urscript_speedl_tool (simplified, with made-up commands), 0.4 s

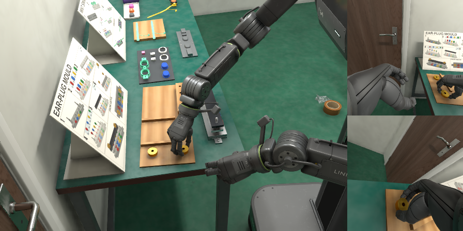R -24 788 729, 0 100 0, -62 0 -79, 25, tips 13 20 104, 20 58 106, 5 58 105, -8 33 50, -18 33 45. L 69 661 555, -29 73 61, 90 0 43, 39, tips 13 -14 104, 20 -65 106, 5 -66 105, -8 -33 56, -18 -33 50. Base. Camera 812, -5 66 75, 100 7 0

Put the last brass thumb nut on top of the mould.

right: speedl(in_tool([-0.076, -0.093, -0.116, -0.01, 0.00, 0.23]), a=5)
right: rq_move(223)
right: set_thumb([0.000, 0.008, -0.004])
right: set_index([0.001, -0.005, -0.002])
right: set_middle([-0.002, -0.005, -0.003])
right: set_ring([0.000, 0.001, -0.002])
right: set_little([-0.001, 0.003, -0.001])
left: speedl(in_tool([0.034, -0.036, 0.066, -0.07, -0.24, 0.15]), a=5)
left: rq_move(130)
left: set_thumb([0.000, 0.000, 0.000])
left: set_index([0.000, 0.000, 0.000])
left: set_middle([0.000, 0.000, 0.000])
left: set_ring([0.000, 0.000, 0.000])
left: set_little([0.000, 0.000, 0.000])
set_base([0.000, 0.000, 0.000])
